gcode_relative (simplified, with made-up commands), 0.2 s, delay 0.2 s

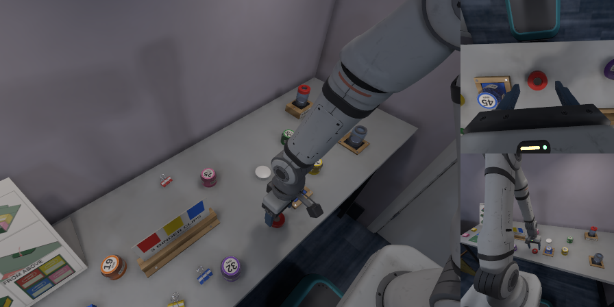R 403 0 53, 0 0 -100, 0 100 0, 74. Camera 256 294 666, 50 -42 -75, -67 -74 -3

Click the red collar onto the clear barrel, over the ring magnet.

G91 G1 X0.9 Y0.4 Z-14.9
